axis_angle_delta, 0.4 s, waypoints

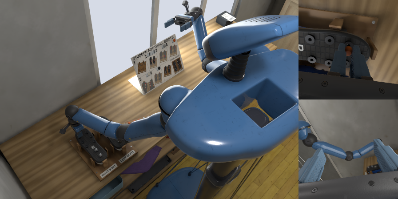R 565 -166 1445, -26 96 13, 93 29 -24, 94. L 550 493 950, 0 0 -100, 100 7 0, 14. Base. Camera -356 683 2388, 49 -38 -79, -57 -82 4

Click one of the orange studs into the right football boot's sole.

right position: 0.0 0.0 0.0
left position: 0.0 0.0 -0.5; rotation: 0.88 -0.48 0.07 0.2; gripper: 0.0
base: 0.0 0.0 0.0
